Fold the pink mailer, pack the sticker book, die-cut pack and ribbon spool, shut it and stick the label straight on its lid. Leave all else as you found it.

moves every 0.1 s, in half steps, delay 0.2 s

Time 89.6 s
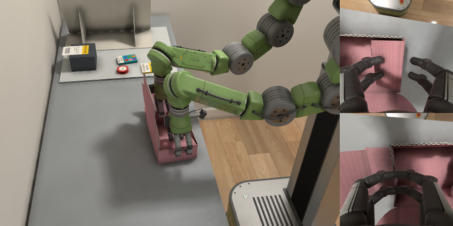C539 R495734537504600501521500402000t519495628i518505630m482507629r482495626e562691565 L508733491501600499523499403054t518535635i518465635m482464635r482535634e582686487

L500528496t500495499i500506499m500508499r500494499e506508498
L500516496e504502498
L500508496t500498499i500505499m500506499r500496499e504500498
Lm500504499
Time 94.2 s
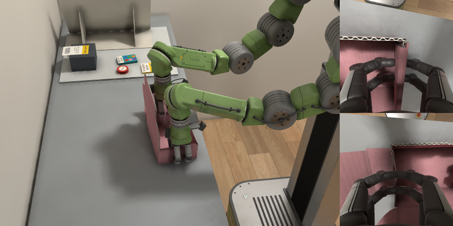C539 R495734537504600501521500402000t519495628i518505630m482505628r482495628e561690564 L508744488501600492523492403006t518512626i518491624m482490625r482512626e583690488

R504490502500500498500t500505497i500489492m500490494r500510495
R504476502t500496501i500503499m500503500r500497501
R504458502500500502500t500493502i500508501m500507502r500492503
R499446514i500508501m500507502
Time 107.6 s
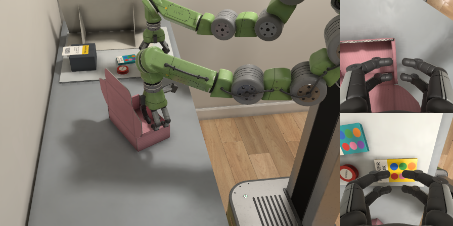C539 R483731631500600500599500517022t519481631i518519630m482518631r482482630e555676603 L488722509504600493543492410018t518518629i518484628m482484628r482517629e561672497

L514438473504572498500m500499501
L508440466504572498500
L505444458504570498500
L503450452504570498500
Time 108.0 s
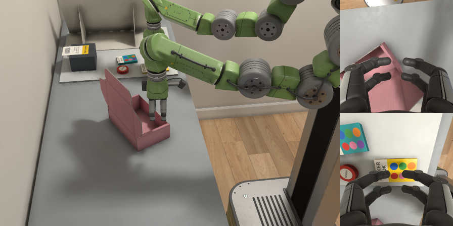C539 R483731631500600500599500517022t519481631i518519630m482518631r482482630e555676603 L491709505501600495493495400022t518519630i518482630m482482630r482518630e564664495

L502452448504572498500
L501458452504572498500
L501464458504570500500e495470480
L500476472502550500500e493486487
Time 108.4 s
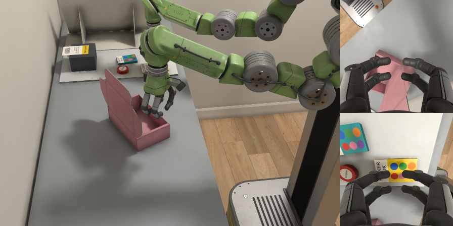C539 R483731631500600500599500517022t519481631i518519630m482518631r482482630e555676603 L491698496500600498445498417022t518519630i518481631m482481631r482518630e565655490

L501490488500524500500e492496495
hold
hold
L504498498
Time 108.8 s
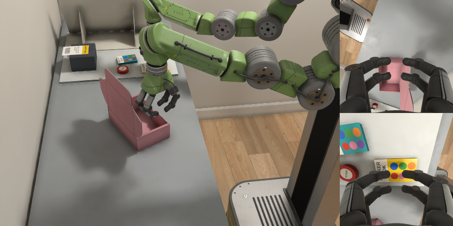C539 R483731630500600500599500517022t519481631i518519630m482518631r482482630e555676603 L491693490500600499419500442022t518519630i518481631m482481631r482518630e565651487

L504498498
R504496498
R504494498
R504494498
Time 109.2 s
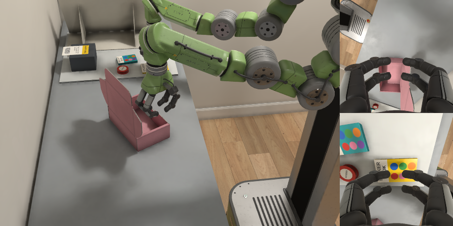C539 R483731631500600500599500517022t519481631i518519630m482518631r482482630e555676603 L491693490500600499419500442022t518519630i518481631m482481631r482518630e565651487

hold
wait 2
Rt500498502i500502502m500503502r500497502
Rt500487510i500514511m500514510r500486511
Rt500467517i500534517m500534517r500466517
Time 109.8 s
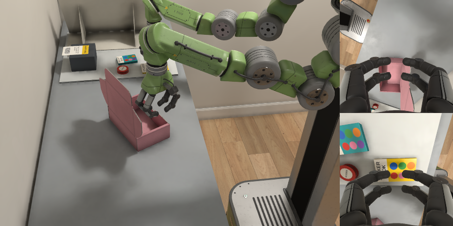C539 R484730631500600500599500517022t519481631i518519630m482519631r482481630e556676603 L491693490500600499419500442022t518519630i518481631m482481631r482518630e565651487

Rt500457514i500543514m500543514r500457514
Rt500461505i500537506m500538506r500463506
Rt500475499i500525500m500525499r500475500
Ri500513498m500513498r500487498
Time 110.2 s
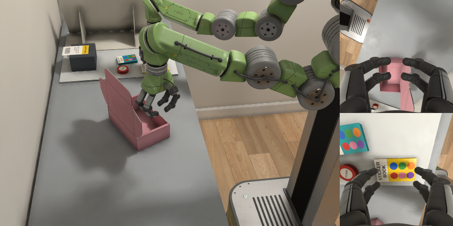C539 R484730631500600500599500517096t519444648i518555648m482555648r482445648e556676603 L491693490500600499419500442022t518519630i518481631m482481631r482518630e565651487

hold
hold
Ri500501500r500499500 Lt500502502i500498502m500498502r500503502
Lt500512510i500486511m500486511r500514511
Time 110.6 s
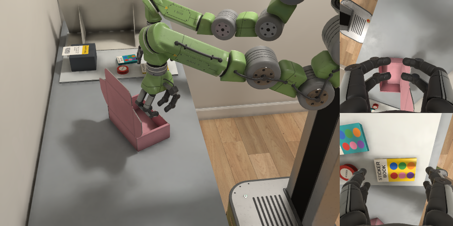C539 R484730631500600500599500517126t519426647i518573647m482574647r482427647e556676603 L491693490500600499419500442022t518519630i518481631m482481631r482518630e565651487

Lt500530517i500466517m500466517r500534517
Lt500543514i500457514m500457514r500543514
Lt500538507i500462506m500463506r500538506
Lt500524500i500475499m500475499r500525500
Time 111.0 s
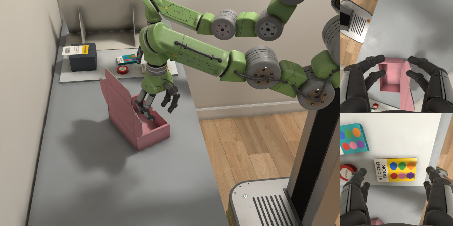C539 R484730631500600500599500517126t519426646i518574647m482574646r482426647e556676603 L491693490500600499419500442064t518539645i518460645m482460645r482540645e565651487

Lt501513498i500487498m500487498r500513498
hold
hold
Lt500501500r500501500
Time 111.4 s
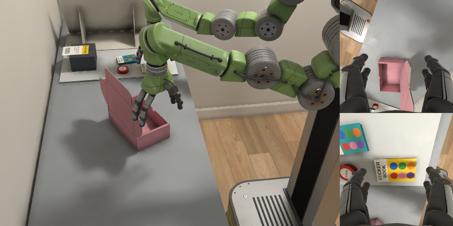C539 R484730631500600500599500517126t519426646i518574647m482574646r482426647e556676603 L491693490500600499419500442126t518572647i518427647m482428647r482573647e565651487

R502506498t500503501i500497501m500497501r500503501
R502518498t500507502i500490503m500490503r500509503
R502528498t500501500i500499500m500499500r500501500
R502532498m500502499
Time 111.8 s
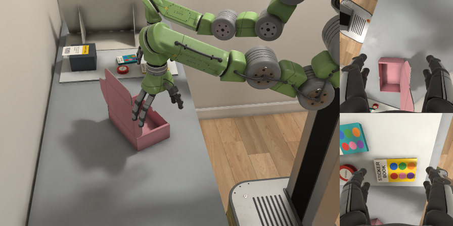C539 R484732631500600500599500517126t519427647i518573647m482573647r482427647e556676603 L491693490500600499419500442126t519574647i518426647m482427647r482574647e565651487

R502530498t500496499i500506498m500506498r500495498
R502528500
R502520500
hold
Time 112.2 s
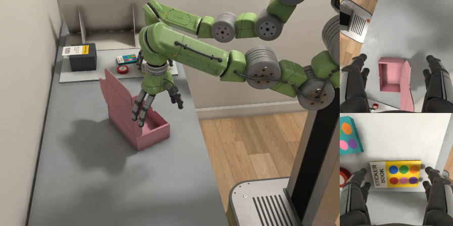C539 R484738631501600500599499517126t519427647i518573647m482573647r482427647e556679603 L491693490500600499419500442126t519574647i518426647m482427647r482574647e565651487

hold
hold
Rt500502500i500497501m500497501r500503501
Rt500506502i500491503m500490503r500510503
Rt500504500i500495500m500496500r500504500
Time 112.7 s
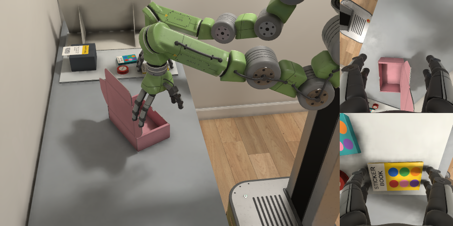C539 R484740631500600500599500517126t519426647i518574647m482574646r482427646e556680603 L491693490500600499419500442126t519574647i518426647m482427647r482574647e565651487

Rt500502501i500496501m500496501r500504501
R504498498t500506501i500492502m500491502r500509502
Rt500512503i500483504m500482504r500518504
Ri500483503
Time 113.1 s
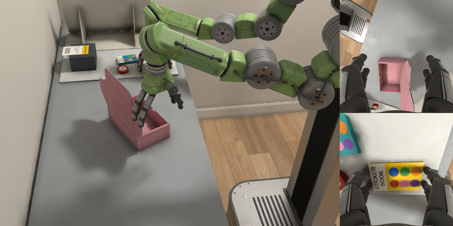C539 R483740631500600500599500517121t519431648i518568648m482568648r482432648e556680603 L491693490500600499419500442126t519574647i518426647m482427647r482574647e565651487

Rr500517503
Rm500484503
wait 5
R502494498
R502484498
R502470498
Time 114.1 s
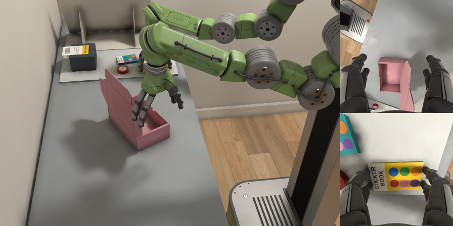C539 R484740631500600500599500517115t519434649i518565649m482565649r482434648e556680603 L491693490500600499419500442126t519574647i518426647m482427647r482574647e565651487

R502458498
R502448498
R502442498
R502440498
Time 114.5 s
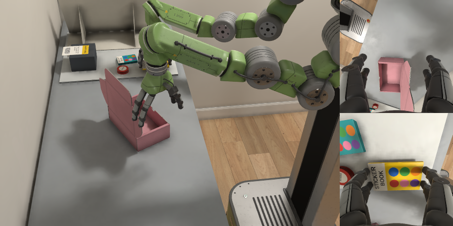C539 R484734631500600500599500517115t519434649i518565649m482565649r482434648e556678603 L491693490500600499419500442126t519574647i518426647m482427647r482574647e565651487

R502438498
R502450498
hold
hold
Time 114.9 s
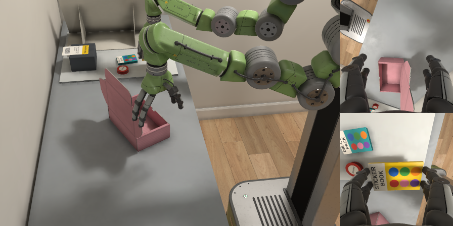C539 R484722631500600500599500517115t519434649i518565649m482565649r482434648e555673603 L491693490500600499419500442126t519574647i518426647m482427647r482574647e565651487

R502498498
hold
R501496486500510500500
R498498464500528500500
R495498431500542500500
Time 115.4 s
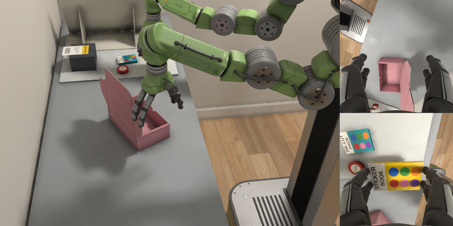C539 R484720631500600500599500517115t519434649i518565649m482565649r482434648e555671603 L491693490500600499419500442126t519574647i518426647m482427647r482574647e565651487

R491498401500548500500
R488498383500548500500
R486498377500548500500
R486498375500548500500
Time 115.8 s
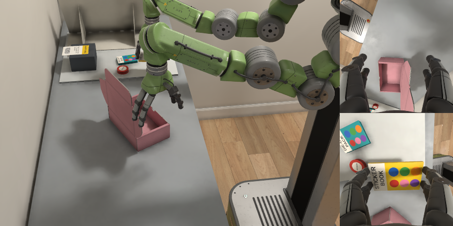C539 R482720618500600500600500490115t519434649i518565649m482565649r482434648e555674598 L491693490500600499419500442126t519574647i518426647m482427647r482574647e565651487

R486500375500548500500
R486498375498548500500
R486496375498548500500
R488498375500546500500
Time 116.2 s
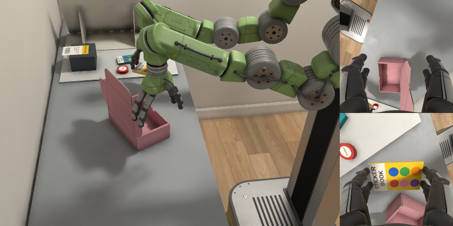C539 R479721592500600500590500457115t519434649i518565649m482565649r482434648e553677587 L491693490500600499419500442126t519574647i518426647m482427647r482574647e565651487

R488498375500546502500
R486498375498544502500
R486498377498536500500
R486500377498524500500
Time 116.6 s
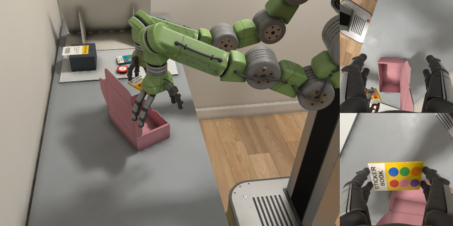C539 R476721565500600501570500429115t519434649i518565649m482565649r482434648e550678575 L491693490500600499419500442126t519574647i518426647m482427647r482574647e565651487

R486504377498512502500
R491528399
R494564435
R498584472
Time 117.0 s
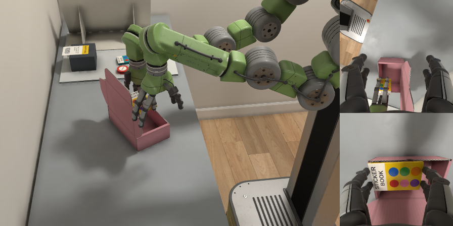C539 R472721539501600500555500417115t519434649i518565649m482565649r482434648e544674562 L491693490500600499419500442126t519574647i518426647m482427647r482574647e565651487

R501574492
R502554502
R504540506
R502522504
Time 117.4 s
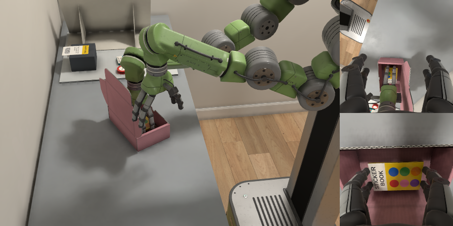C539 R471736530501600500555500417115t519434649i518565649m482565649r482434648e543675558 L491693490500600499419500442126t519574647i518426647m482427647r482574647e565651487

R502508502
hold
hold
Rt500507501i500489502m500488502r500513502
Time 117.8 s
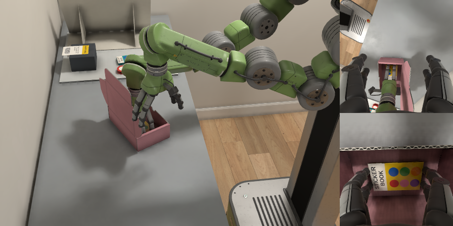C539 R471742530500600500555500417115t519434649i518565649m482565649r482434648e544676558 L491693490500600499419500442126t519574647i518426647m482427647r482574647e565651487

Rt500505501i500491502m500491502r500510502
Rt500502500i500495501m500495501r500505501
Rt500500501i500499500m500499500r500500501
Rt500499500i500501500m500501500r500499500
hold
Rt500501500
Rt500500501i500500501m500500501r500500501
Rt500498501i500501501m500501501r500499501
Rt500497500
hold
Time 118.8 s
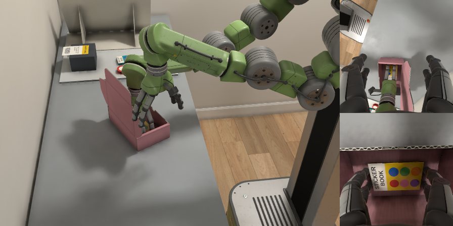C539 R471742530500600500555500417119t519432648i518567648m482568648r482432648e544676558 L491693490500600499419500442126t519574647i518426647m482427647r482574647e565651487

hold
hold
Rt500501500
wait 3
R504500502
R504500504
hold
hold
